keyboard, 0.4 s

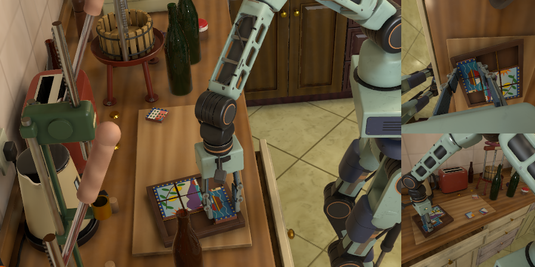R -23 1040 1033, 0 100 0, -96 0 -28, 51. Base. Camera 1100, -4 62 78, 100 7 0

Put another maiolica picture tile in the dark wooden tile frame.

> f2 s1 x8
